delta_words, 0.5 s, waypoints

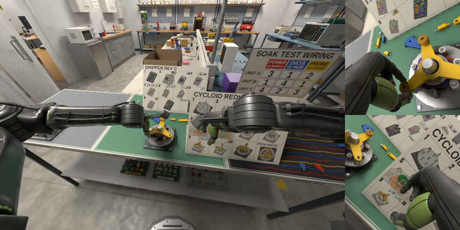R 130 345 272, 0 100 0, -11 0 99, 25, tips 15 19 124, 15 75 125, 7 44 74, -10 40 66, -21 39 59. L -124 427 366, 0 100 0, 17 1 -99, 9, tips 15 -29 124, 15 -63 125, 6 -44 72, -10 -40 63, -21 -39 58. Base. Head 0 41. Camera 1396, 0 66 75, 100 0 0

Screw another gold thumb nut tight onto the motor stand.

R left 1 close 1t500501500i500501501m500500500r500500500l500500500 L left 1 cw 8 close 9t504460480i508539478m500500494r500500495l501500496 E501500
